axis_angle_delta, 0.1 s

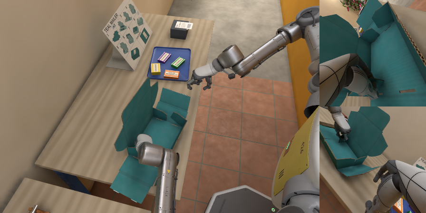R 540 -297 124, 11 7 -99, 84 53 13, 34, tips 14 16 126, 16 86 127, 7 47 80, -11 44 71. L 624 97 34, 31 17 -93, -50 87 -1, 0, tips 19 -44 121, 20 -58 122, 7 -49 65, -11 -46 61. Base. Camera 283 445 957, 34 -52 -78, -86 -52 -3

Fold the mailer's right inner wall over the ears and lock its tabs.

right position: 0.1 1.1 -4.1; rotation: 0.56 -0.83 0.00 4.1; gripper: 3.5; thumb: 0.0 -0.1 0.1; middle: 0.0 0.0 0.0; ring: 0.0 0.0 0.0
left position: 0.1 0.1 -1.3; rotation: -0.21 0.97 -0.09 0.8; thumb: 0.2 -2.2 -1.1; index: 0.4 1.8 -1.1; middle: 0.0 0.1 0.4; ring: 0.0 0.0 0.1
base: 0.0 0.0 0.0
